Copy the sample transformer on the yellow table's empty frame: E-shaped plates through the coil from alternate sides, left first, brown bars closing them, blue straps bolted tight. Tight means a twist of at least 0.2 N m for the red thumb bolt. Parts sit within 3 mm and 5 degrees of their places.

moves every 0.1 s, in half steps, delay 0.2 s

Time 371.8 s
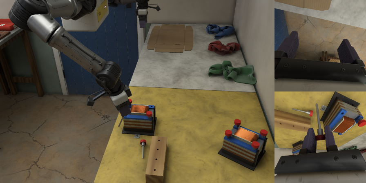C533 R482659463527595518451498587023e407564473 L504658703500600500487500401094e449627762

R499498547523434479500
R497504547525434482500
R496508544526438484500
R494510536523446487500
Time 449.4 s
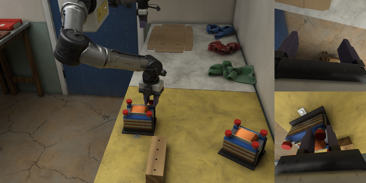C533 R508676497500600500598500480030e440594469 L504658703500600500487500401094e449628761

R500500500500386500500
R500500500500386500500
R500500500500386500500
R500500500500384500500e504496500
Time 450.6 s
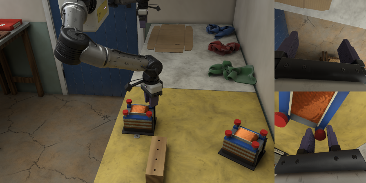C533 R508676497500600500437500578030e440594469 L504658703500600500487500401094e449628761

R500500500499384498500
R500500500500386500500
R500500500500386500500e504496500
R500500500500384500500
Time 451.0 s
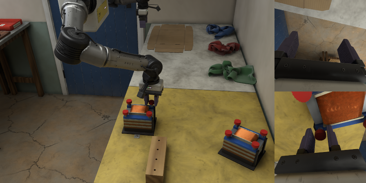C533 R508676497500600500400500506030e440593469 L504658703500600500487500401094e449628761

R500500500500384500500
R498500501500386500500
R500500500500386500500
R500500500500384500500
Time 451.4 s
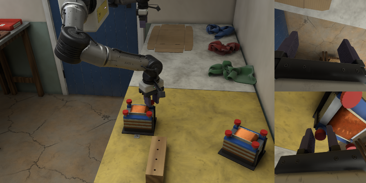C533 R508676497500600500427500432030e441593469 L504658703500600500487500401094e449628761

R502500499500386500500e504496500
R500500500500394500500
R500500500499430498500
hold
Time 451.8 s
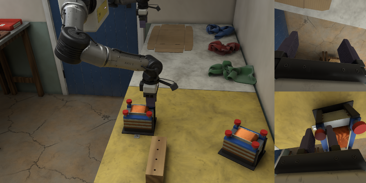C533 R508676497500600500500500400030e441592469 L504658703500600500487500401094e449628761

R500500500500496500500
R500498500500500500470
hold
R500500500
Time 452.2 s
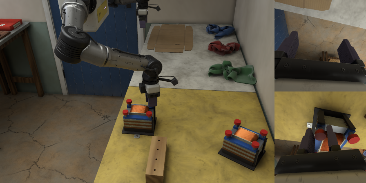C533 R508676497500600500521500402030e441593469 L504658703500600500487500401094e449628761

hold
hold
hold
hold
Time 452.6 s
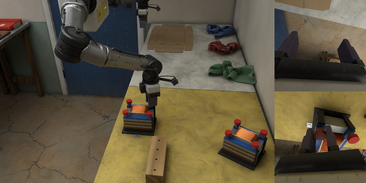C533 R508676497500600500521500402024e441593469 L504658703500600500487500401094e449628761

hold
R500500500501546502500
R500500500500592500500
R500500500500614500500
R500500500500614500500e502496499
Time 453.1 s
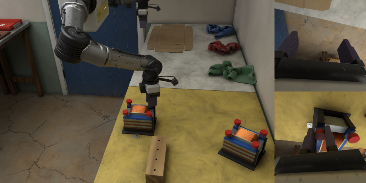C533 R508676497500600500500500400023e441593469 L504658703500600500487500401094e449628761

R500500500500614500500
R500500500500616500500
R500500500500616500500
R500500500500614500500
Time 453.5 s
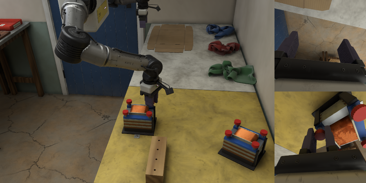C533 R508676497500600500428500431023e441593469 L504658703500600500487500401094e450629761

R500500500500614500500
R500500500500616500500
R500500500500614500500e502494499
R500500500500614500500
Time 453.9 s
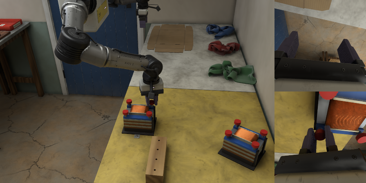C533 R508676497500600500400500507023e440594469 L504658703500600500487500401094e450629761

R500500500500614500500
R500500500500614500500
R500500500500616500500
R500500500500616500500
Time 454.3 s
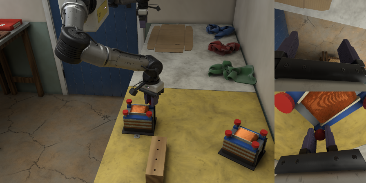C533 R508676497500600500436500577023e440593469 L504658703500600500487500401094e450629761

R500500500500616500500
R500500500500614500500
R500500500500614500500
R500500500500616500500e502494499
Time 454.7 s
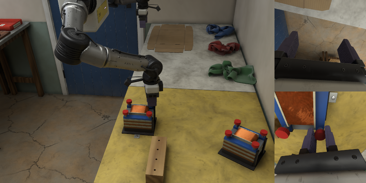C533 R508676497500600500513500599023e440594469 L504658703500600500487500401094e450629761

R500500500500614500500
R500500500500616500500
R500500500500616500500
R500500500500616500500
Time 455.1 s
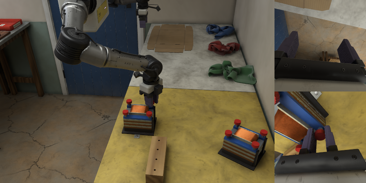C533 R508676496500600500581500558023e440594469 L504658703500600500487500401094e450629761

R500500500500614500500
R500500500500614500510
R500500500500616500507
R500500500500608500500
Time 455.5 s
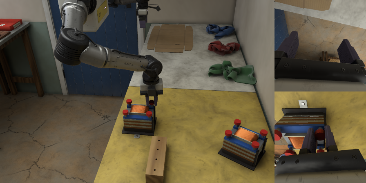C533 R508676496500600500598500481023e440595469 L504658703500600500487500401094e450629761

R500500500500570500500
hold
R500500500500504500500
hold
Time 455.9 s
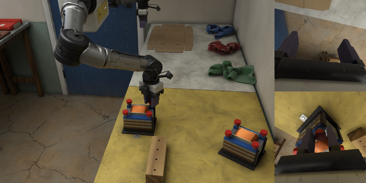C533 R508676496500600500568500427030e439595469 L504658703500600500487500401094e450629761

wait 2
R500500500500454500500e504494500
R500500500500408500500
R501500502500386500500
R500500500500386500500
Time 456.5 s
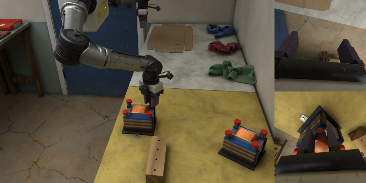C533 R508676496500600500582500443030e440594469 L504658703500600500487500401094e449628761

R500500500500386500500
R500500500500384500500
R500500500500384500500
R500500500500386500500e504496500
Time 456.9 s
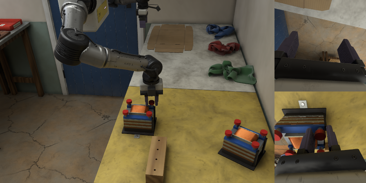C533 R508676497500600500598500520030e440594469 L504658703500600500487500401094e449628761

R500500500500386500500
R500500500500386500500
R500500500500386500500
R500500500500384500500
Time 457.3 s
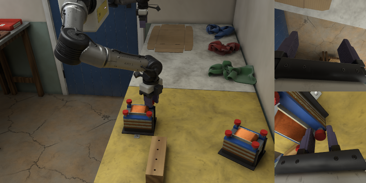C533 R508676497500600500552500585030e440594469 L504658703500600500487500401094e449628761

R500500500500384500500e504496500
R500500500498386501500
R500500500500386500500
R500500500500386500500
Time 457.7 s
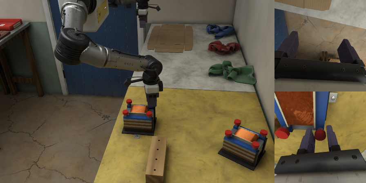C533 R508676497500600500473500596030e440593469 L504658703500600500487500401094e450629761

R500500500500384500500
R500500500500384500500
R500500500500384500500e502494499
R500500500500386500500
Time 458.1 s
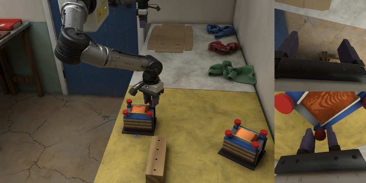C533 R508676497500600500411500546030e440594469 L504658703500600500487500401094e450628761

R502498499500386500500
R500500500500386500500
R500500500500384500500
R500500500500386500500
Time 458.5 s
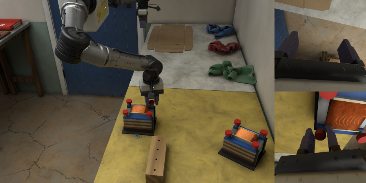C533 R508676496500600500406500466030e441593469 L504658703500600500487500401094e450629761

R500500500500386500500e502494499
R500500500500386500500
R500500500500384500500
R498500501500392500500
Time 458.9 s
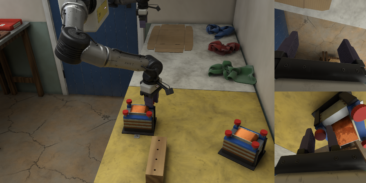C533 R508676497500600500460500408030e441593469 L504658703500600500487500401094e450629761

R500500500500430500500
R500500500500472500500
hold
R500500500500500500470
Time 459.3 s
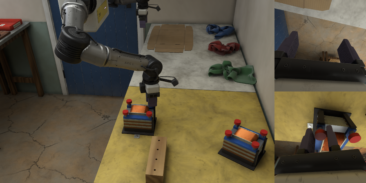C533 R508676497500600500521500402030e441593469 L504658703500600500487500401094e450629761

hold
hold
hold
hold
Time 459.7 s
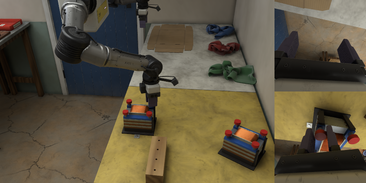C533 R508676497500600500521500402024e441593469 L504658703500600500487500401094e450629761

hold
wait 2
R500500500502546499500
R500500500502592499500
R500500500500614500500e502494499
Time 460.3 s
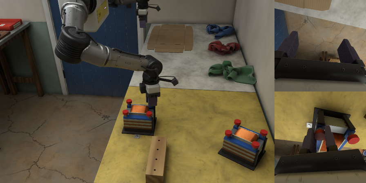C533 R508676497500600500510500401023e441593469 L504658703500600500487500401094e450629761

R500500500500614500500
R500500500500614500500
R500500500500614500500
R500500500500616500500
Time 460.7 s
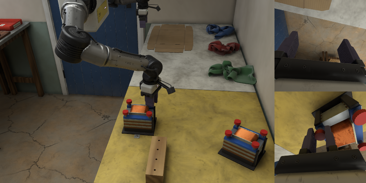C533 R508676497500600500435500424023e441593469 L504658703500600500487500401094e450628761

R500500500500616500500
R500500500500614500500
R500500500500614500500
R500500500500616500500
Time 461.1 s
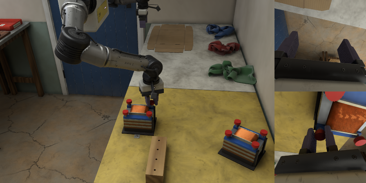C533 R508676497500600500400500496023e441593469 L504658703500600500487500401094e450628761

R500500500500616500500e502494499
R500500500500614500500
R500500500500614500500
R500500500500614500500
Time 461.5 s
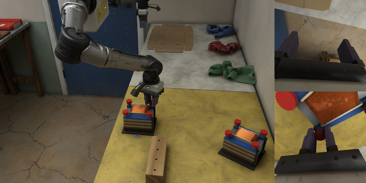C533 R508676497500600500429500570023e441593469 L504658703500600500487500401094e450628761

R500500500500616500500
R500500500500616500500
R500500500500614500500
R500500500500614500500
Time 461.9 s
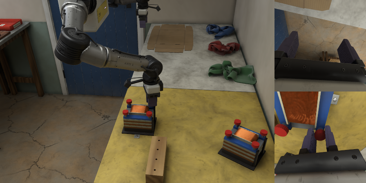C533 R508676497500600500503500600023e440594469 L504658703500600500487500401094e450628761

R500500500500616500500
R500500500500616500500e502494499
R500500500500614500500
R500500500500614500500
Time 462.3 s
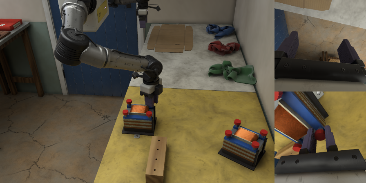C533 R508676497500600500575500566023e440594469 L504658703500600500487500401094e449628761

R500500500500614500500
R500500500500616500500
R500500500500616500510
R500500500500616500507
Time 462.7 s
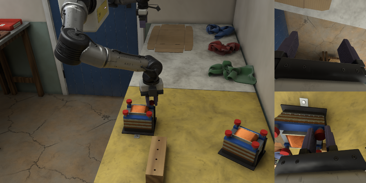C533 R508676497500600500600500490023e440594469 L504658703500600500487500401094e450629761

R500500500500608500500
R500500500500568500500
R500500500500528500500
hold
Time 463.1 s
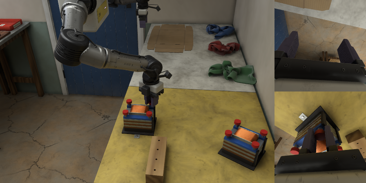C533 R508676497500600500570500428030e440595469 L504658703500600500487500401094e450628761

hold
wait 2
R500500500500454500500
R500500500500408500500e504494500
R500500500500386500500
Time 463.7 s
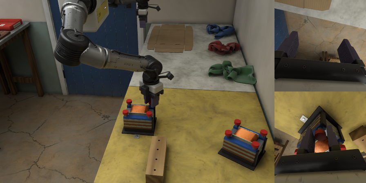C533 R508676497500600500570500428030e440595469 L504658703500600500487500401094e450628761

R501500502500386500500
R500500500500386500500
R500500500500384500500
R500500500500384500500
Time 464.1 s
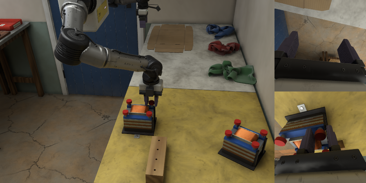C533 R508676497500600500600500499030e440594469 L505658703500600500487500401094e449628761

R500500500500386500500
R500500500500386500500e504496500
R500500500500386500500
R500498500500386500500
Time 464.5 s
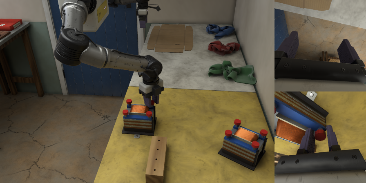C533 R508676497500600500568500573030e440594469 L504658703500600500487500401094e449628761

R500500500500384500500
R500500500500384500500
R500500500500386500500
R500500500500386500500e504496500
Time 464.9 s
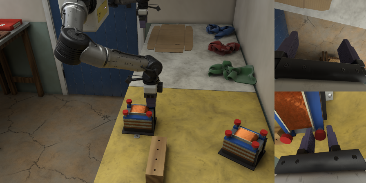C533 R508676497500600500493500600030e440594469 L504658703500600500487500401094e449628761

R500500500500386500500
R502500499499384498500
R500500500499384498500
R500500500500386500500
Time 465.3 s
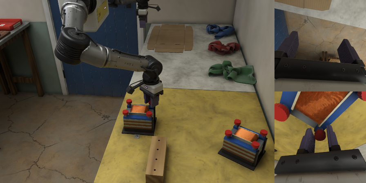C533 R508676497500600500422500563030e440594469 L504658703500600500487500401094e449628761

R500500500498386501500e506492499
R500500500500386500500
R500498500500384500500
R497500499500386500500
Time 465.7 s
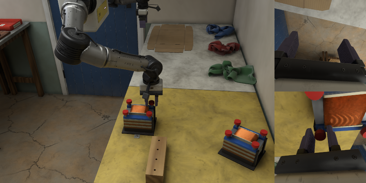C533 R508676497500600500401500486030e441593469 L504658703500600500487500401094e450629761

R500502500500386500500
R500500500500386500500
R500500500500384500500
R500500500500384500500
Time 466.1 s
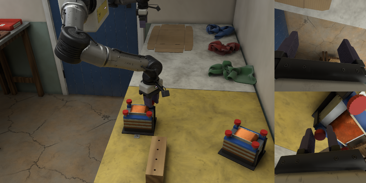C533 R508676497500600500442500418030e441593469 L504658703500600500487500401094e450629761

R500500500500394500500
R500500500500430500500e504494500
R500500500
hold
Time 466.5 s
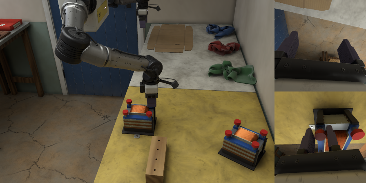C533 R508676497500600500516500401030e441593469 L504658703500600500487500401094e450629761

R500500500500500500470
hold
hold
hold
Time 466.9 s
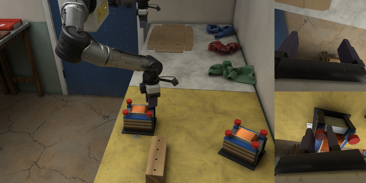C533 R508676497500600500521500402029e441592469 L504658703500600500487500401094e449628761

hold
hold
R500500500500542500500
R500500500500584500500
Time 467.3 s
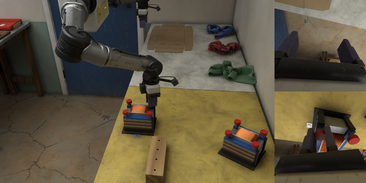C533 R508676497500600500521500402023e441592469 L504658703500600500487500401094e449628761

R500500500500604500500
R500500500500602500500
R500500500500604500500
R500500500500604500500
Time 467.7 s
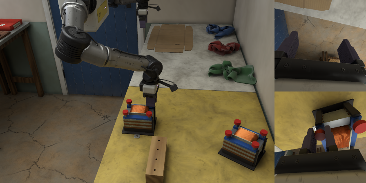C533 R508676497500600500458500409023e441593469 L504658703500600500487500401094e449628761

R500500500500604500500
R500500500500604500500e502494499
R500500500500604500500
R500500500500604500500
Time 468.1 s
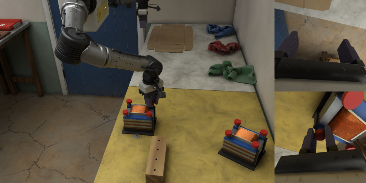C533 R508676497500600500407500462023e441593469 L504658703500600500487500401094e449628761

R500500500500604500500
R500500500500604500500
R500500500500602500500
R500500500500604500500
